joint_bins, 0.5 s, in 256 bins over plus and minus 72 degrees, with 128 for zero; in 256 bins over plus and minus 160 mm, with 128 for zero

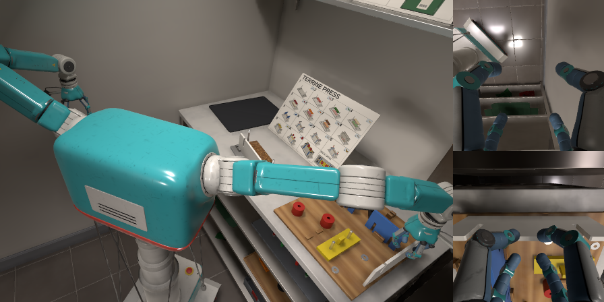R joints 56 119 -99 62 -48 70 30, 161 -810 129, 0 0 -100, -10 99 0, 34, tips 0 -24 123, 24 0 123, 0 24 123, -24 0 123. L joints 40 135 -50 127 -59 68 103, 250 505 189, 0 0 -100, -7 100 0, 89, tips 0 51 123, 51 0 123, 0 -51 123, -51 0 123. Torso joints 438. Base. Camera -486 -428 831, 74 25 -62, 36 -93 6

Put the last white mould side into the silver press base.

127 127 126 129 130 124 128 68 128 128 128 128 128 128 128 128 128 128 128 128 128 128 128 128 128 128 128 181 128 128 128 128 128 128 128 128 128 128 128 128 128 128 128 128
